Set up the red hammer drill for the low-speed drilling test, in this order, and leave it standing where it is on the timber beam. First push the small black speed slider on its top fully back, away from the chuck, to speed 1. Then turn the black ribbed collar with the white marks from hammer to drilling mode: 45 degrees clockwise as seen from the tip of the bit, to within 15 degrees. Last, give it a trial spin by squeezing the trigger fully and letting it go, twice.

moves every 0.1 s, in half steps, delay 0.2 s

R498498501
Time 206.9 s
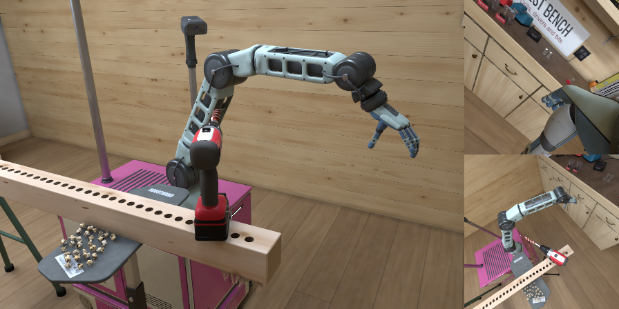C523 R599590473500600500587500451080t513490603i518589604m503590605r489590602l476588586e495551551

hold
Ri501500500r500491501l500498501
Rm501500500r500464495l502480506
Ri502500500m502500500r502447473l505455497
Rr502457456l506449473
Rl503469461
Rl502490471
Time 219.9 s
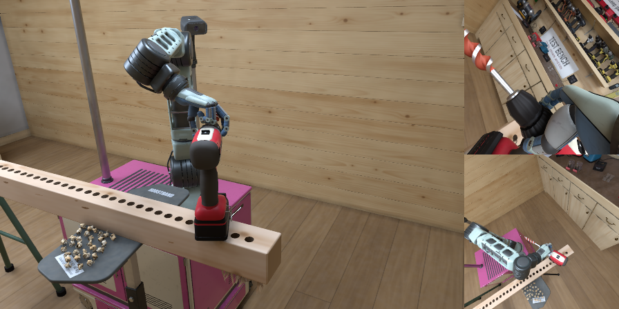C523 R486573463516596479598482496050t512508605i520570605m506571605r492534551l482533547e453538575

R496500501498500467500t503534492i498483498m499482496r500500498l500501498
R496500501497500463500t503533492r500501498
R496500501497500463500t503531493i498485498m499483496
R496500501499502462500t502530494m500484497r500501499l500501499
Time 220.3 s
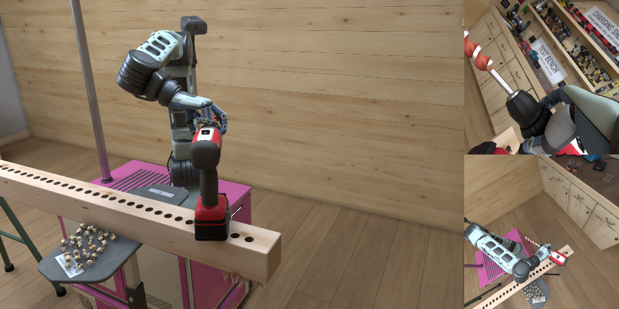C523 R486573463534591478593464496050t513508605i520570605m505571605r492534549l482534544e453538575

R497502503499502462500i498486498m500485497r500501499
R497502503498500460500
R497502503498500460500
R498502501499500462500
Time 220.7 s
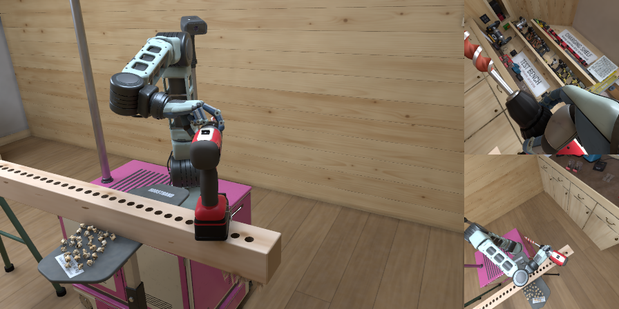C523 R486573464558578477580440496050t512507605i520569605m506570605r492535548l482535543e452538575

R498502501499500464500
R498500501498500470500
R501500502499500483500
R501498502
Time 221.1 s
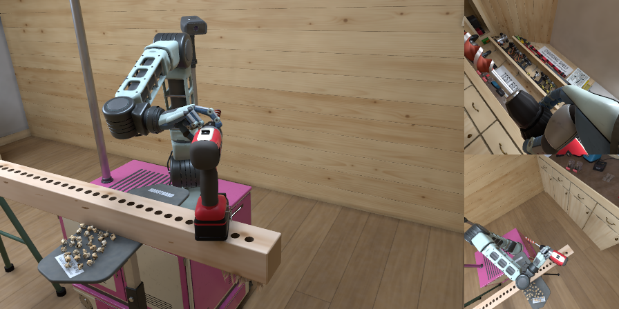C523 R485573463577559476561421497050t512507605i520569605m506570605r492535548l482535543e452538572

R501498502
hold
Rt502524496i499489499m499489498r500501499
Rt501508500i500496500m500496500r500501500
Rt500499500i500501500m500501500r500499500
Rt500498500i500502500m500502500r500499500
Rt500498500i500503500m500503500
Rt500497500i500504500m500504500
Rt500489499i500511500m500511500r500500502l500500501
Rt500492500i499509500m500508500r500499505l500498504
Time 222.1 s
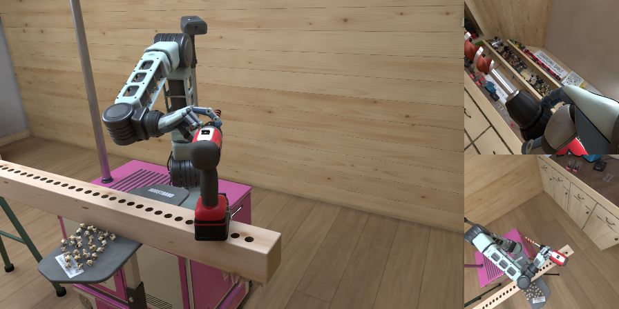C523 R486573463579556476557418498056t512504604i520572605m505573605r492535547l482535543e452539570

Rt500496500l500499503
Rt500501500
R497496503502500499500t500498500i500504500m500504500r500500502l500500501
R487490506507502496500l500500502
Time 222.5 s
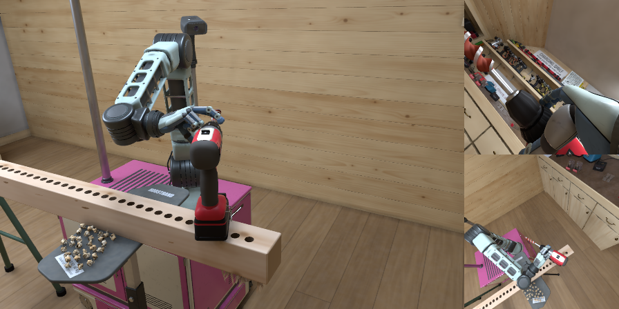C523 R486573463579556476557418498074t512495604i520582605m506582605r492534551l482533546e452539570

R477480509513502494500r500500503l501499503
R463472513519504492500l501499503
R453470513525506489500
R460478508528506487500l500500501
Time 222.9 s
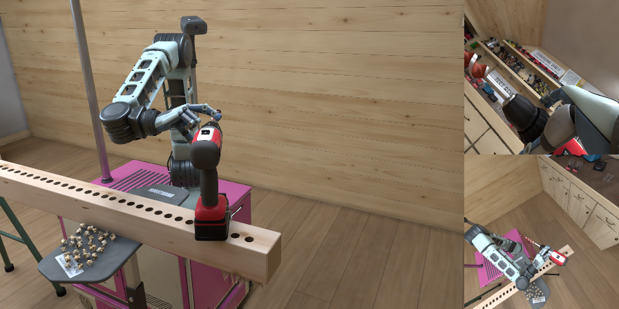C523 R483571464581555478555417492080t512493604i520586605m506585605r492534554l482533548e451538571

R466490500531506484500
R472502492533506483500
R477508488534508484500
R478510487534508484500
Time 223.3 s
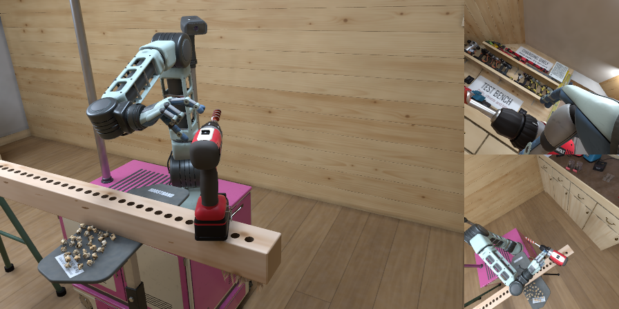C523 R474567465585551486546415472080t512493604i520586605m506585605r492534555l482533550e450538573

R478510490534506484500
R477510488534506484500
R478508487532508486500t500497499i500504499m500504500
R481510487532508486500
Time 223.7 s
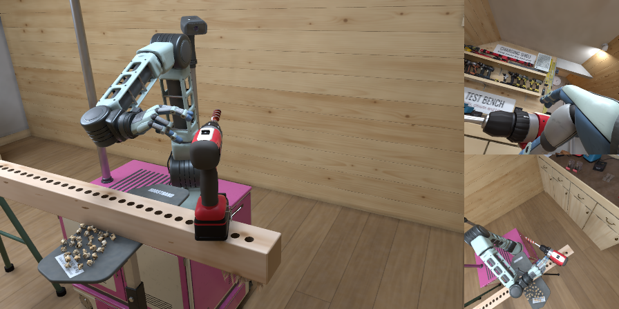C523 R470569462590543494534421448080t512493604i520586605m506585605r492534555l482533550e450539570

R485514489534508484500
R491518486534508484500
R497520484534506484500
R501522483534506484500
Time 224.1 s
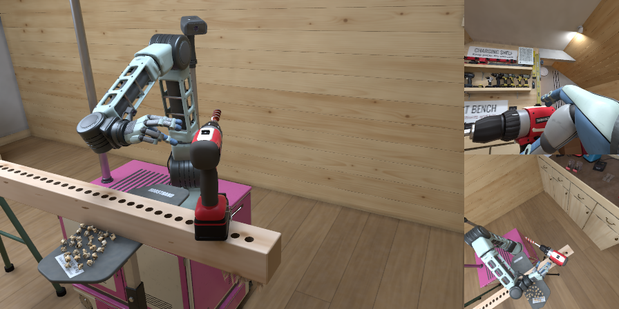C523 R466571459594533498522434428080t512490603i520589604m506589605r492534555l482533550e450539568

R501522483534508484500
R500522484534508484500
R501522486534508484500
R501522486534508484500
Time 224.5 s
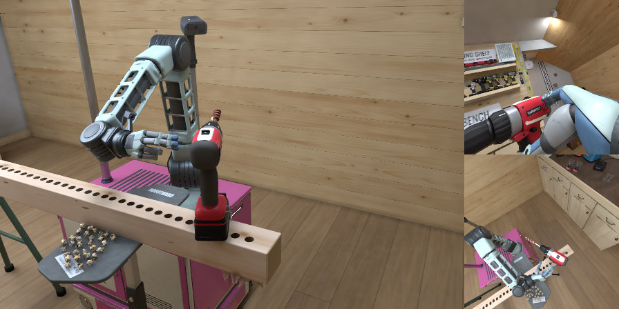C523 R466576455598521500511454412080t512490603i520590604m506589605r492534555l482533550e450539566

R500522484534508484500
R500522484534506484500
R501520486532506486500
R501518489527506488500
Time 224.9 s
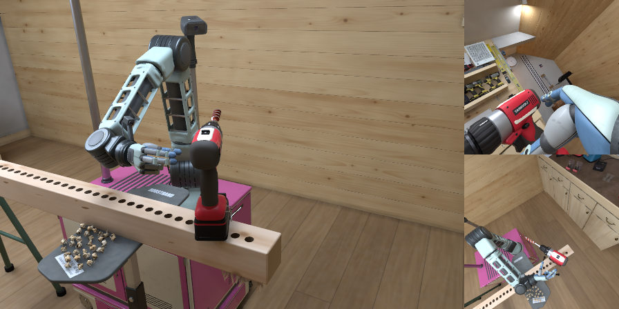C523 R466581451600509499501478402080t512490603i520590604m506589605r492534555l482533550e450540564

R499512493519506492500
R500504497512502495500
hold
R500498503500500500500
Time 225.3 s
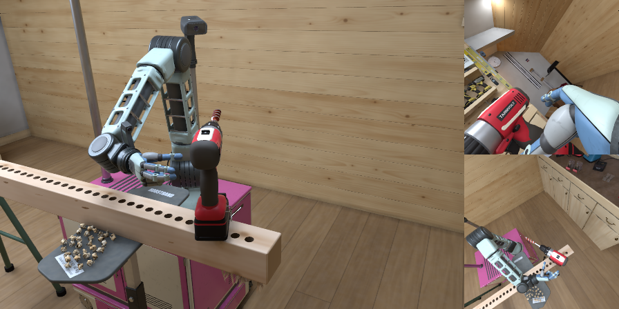C523 R466585448600501496496498400080t512490603i520590604m506589605r492534555l482533550e451540563

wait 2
Rt501497499i500503499m500502499r500500501
Rt501490496i499510495m499508496r499501513l500500504
Rt499485492i498516490m498515491r497519535l499506524
Rt499483488i498517487m498516489r495558537l495534537
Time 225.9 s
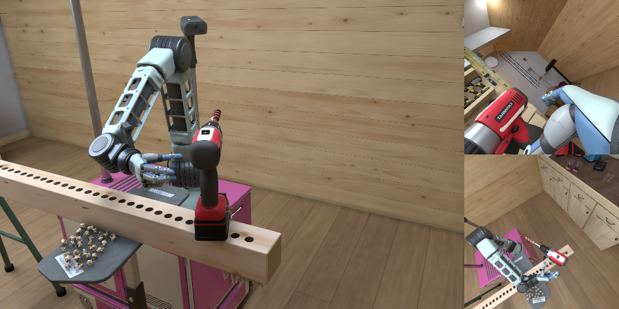C523 R466586448600500496496500400080t513488603i520591603m506590605r492534556l482533550e451540563

Rt498489490m499510492r498573518l490565520
Rt500494493i500505494m499508493r500556497l493565494
Rt501497497i500503497r502521493l495540482
Rr501509494l501513489
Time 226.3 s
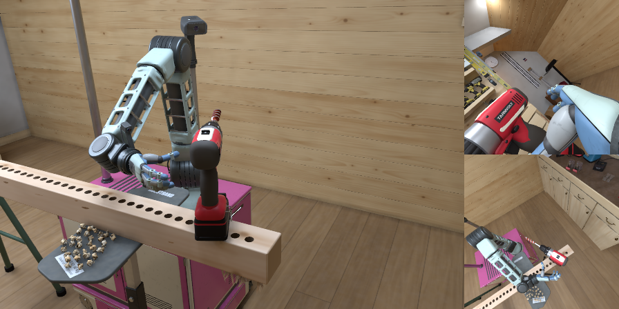C523 R466586448600500496496500400080t511471591i518608592m504607594r488595596l475580587e451540563

R501498502t501502503i500495504m500496504r500498503l503498503
R513500500t500510508i500487509m500488509r500490508l503492509
R526502499t500511508i500487509m500488509l502491509
R543504498t500510507i500495504r500494504l501496504
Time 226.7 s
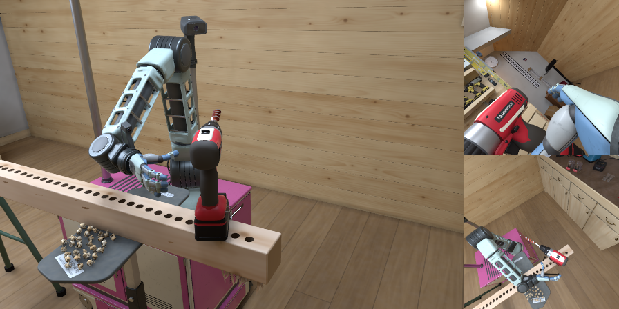C523 R466586447600500496496500400080t513470591i518607593m503608593r489607591l475602574e451540563

R556504495i500496503m500495504r500497502l500497503
R557502496t500504502m500497502
R550500500i500495503m500497501r500498501
R537498500t500495497i500499500m500499500
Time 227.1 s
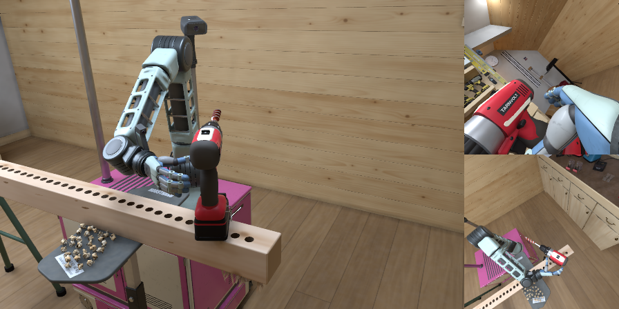C523 R477587446600500496496500400080t513482600i518597600m503597601r489597598l476594581e452540563

R523498502t500500499
R510498502t500507502i500496501m500498501
Rt500518505i500491503m500495501
Rt500501501i500501500m501500500
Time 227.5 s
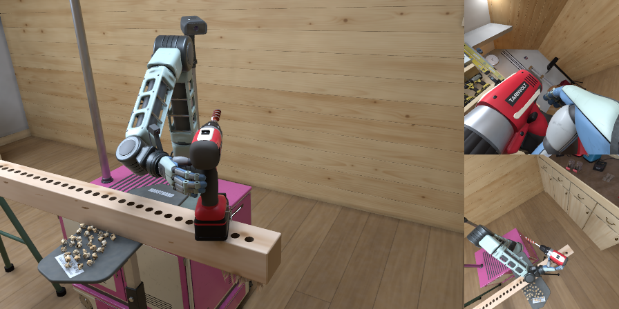C523 R484587446600500496496500400080t513482599i518595601m503595602r489596599l476594582e454540564

Rt500503502i500499501m500498501r500493504l500494504
Rt500514503i500494502m500496501
Rt501530503i499483504m500489502r500493503l501494504
Rt501530501i499484503m500490502
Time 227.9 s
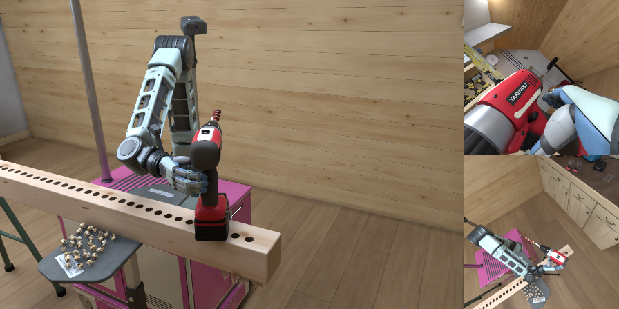C523 R484587446600500496496500400080t513490602i518591603m504593603r489593601l476590584e454540564

Rt501530501i500483503m500488502r500494500l501495503
Rt502534497i500480500m500484500r500487500l500490505
Ri500479499r500487500l500489505
Rt502533495
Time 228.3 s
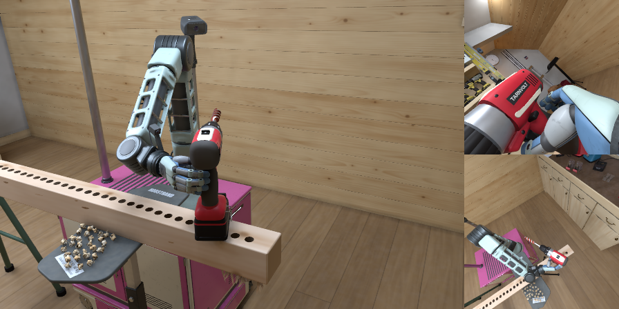C523 R484587446600500496496500400064t512503605i517579606m504580605r490585602l477584588e454540564

Rt502534495m500490499r500497500
Rt502535495r500497500
hold
hold
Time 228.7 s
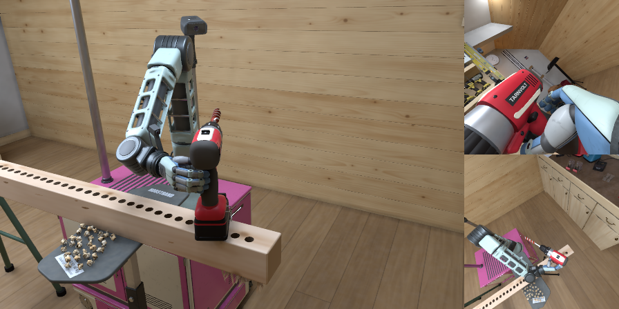C523 R484587446600500496496500400063t513502605i518577606m504578605r489579602l477576591e454540564

hold
hold
hold
Rt501520500i500490500m500495500r500498500l500499500
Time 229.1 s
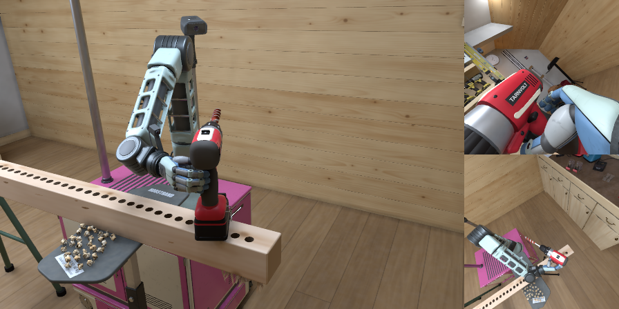C523 R484587446600500496496500400063t513502605i518577606m504578605r489579602l477576591e454540564

Rt500502500i500499500m500499500r500499500l500499500
Rt500499500i500501500m500501500r500501500l500501499
Rt500498500i500503500m500503500r500503500l500502499
Rt500501501i500503500m500504500r500504500
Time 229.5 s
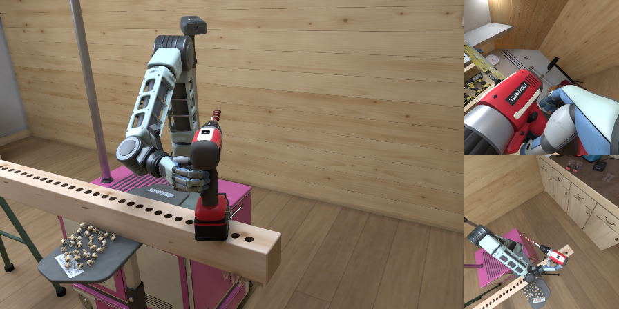C523 R484587446600500496496500400067t513498605i518578606m504579605r489580602l477576591e454540564

Rt500499500i500504500m500508500r500508500l500507497
Rt500491496i500514496m500514497r500513497l498518490
Rt500489495r500511497
Rt500490495i500509496m500507497r500507497l500509494
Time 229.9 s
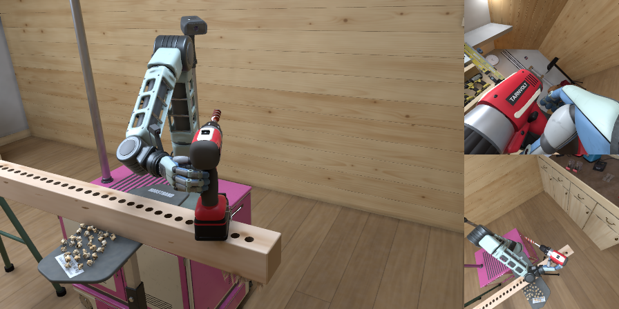C523 R484587446600500496496500400080t512490603i518583606m504586605r489587602l477579590e454540564

Rt500497499l500503497
Rt500502501
Rl500502499
Ri500501500
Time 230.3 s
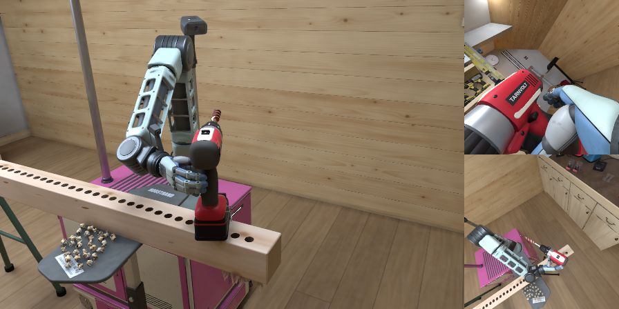C523 R484587446600500496496500400080t513481599i518594601m503595602r489596599l477591583e454540564

hold
hold
Rt500508504i500492504m500493503r500493504l500491506
Rt500512504i500486504m500488503r500489504l500488507
Rt500512503i500486503r500488503l500489506
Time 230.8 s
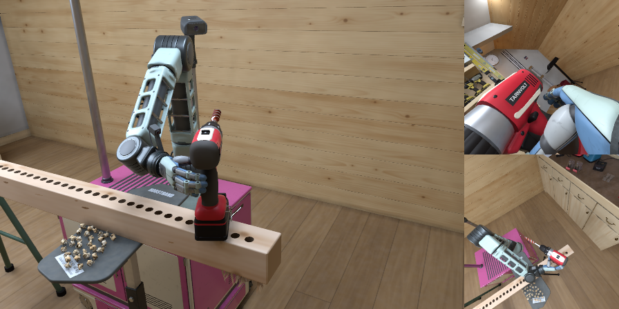C523 R484587446600500496496500400080t512484600i518595601m503595602r489596599l477593582e454540564

Rt500505501i500491501m500490501r500489500l500494503
Rt500496498i500494500m500487500r500489500
Rt500494498i500494500m500494500r500490500l500494502
Ri500499500m499500500r500499500l500496502
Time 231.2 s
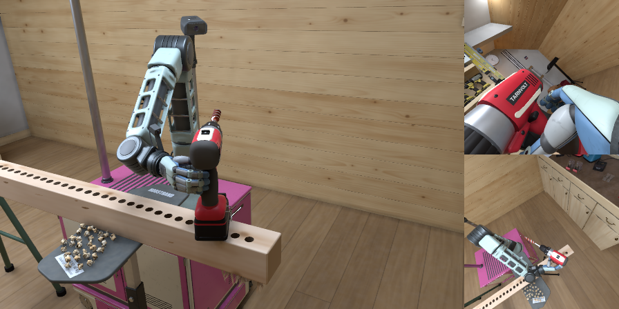C523 R484587446600500496496500400077t512492603i518580605m504583605r489583602l477581589e454540564

Rt500510503i500494501m500498500r500498500l500497501
Rt500525504i500488501m500494500r500497500
Rt501535502i499481500m500490500r500495500
Rt501530501i499481499m500490499r500493500l500496501
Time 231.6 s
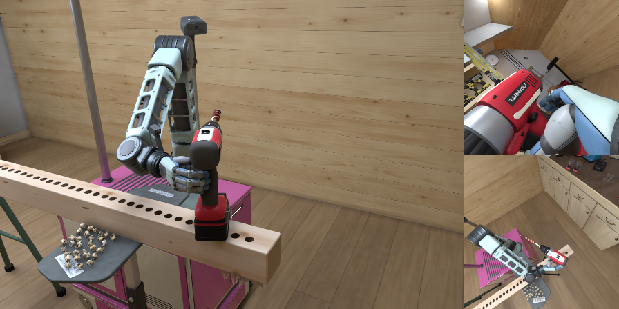C523 R484587446600500496496500400077t513489602i518578605m503579605r489579602l477577591e454540564

Rt501531501i499475497m500483498r500493500l500495501
Rt501530501r501493500
Ri500475496r501492500l500496501
Rl500496501
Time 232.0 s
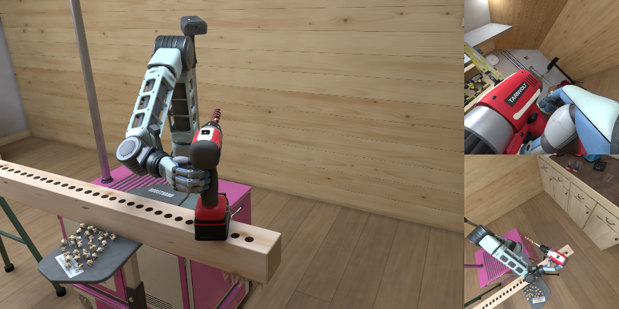C523 R484587445600500496496500400063t512500605i518575606m503576605r489577602l477575592e454540564

Rr500493500
hold
hold
hold
